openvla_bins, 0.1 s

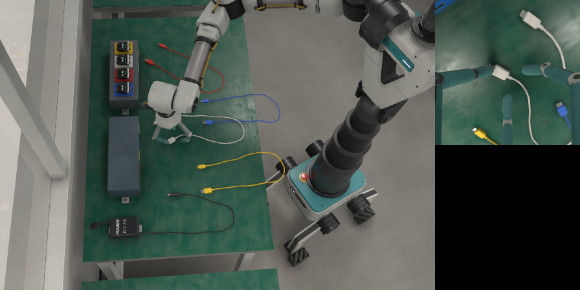R -150 -30 1707, 4 39 92, 81 -55 20, 50, tips 0 -31 200, 27 16 199, -27 16 199. Base. Camera 1544, 6 -45 -89

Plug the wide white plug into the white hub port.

128 129 129 129 128 128 74 128 128 128 128 128 128 128 128 128 128 128 128
